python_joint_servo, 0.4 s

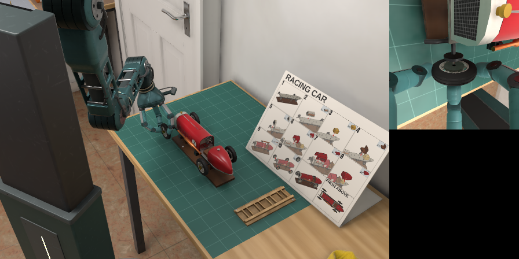R joints -16 6 90 -10 -81 163, 388 19 65, -30 -44 -85, -80 -37 47, 35, tips 0 -38 152, 33 19 152, -1 1 140. Torso joints 785. Base. Camera -577 -641 997, 69 37 -62, 47 -88 -2
arm.servo_j([-0.288, 0.102, 1.568, -0.180, -1.420, 2.840])
arm.gripper.move(0.035)
arm.move_thumb(0.000, -0.038, 0.152)
arm.move_index(0.033, 0.019, 0.152)
arm.move_middle(-0.001, 0.001, 0.140)
torso.move(0.785)
base.move(0.000, 0.000, 0.000)

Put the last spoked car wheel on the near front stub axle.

arm.servo_j([-0.283, 0.107, 1.561, -0.183, -1.408, 2.832])
arm.gripper.move(0.021)
arm.move_thumb(0.000, -0.008, 0.140)
arm.move_index(-0.004, -0.002, 0.133)
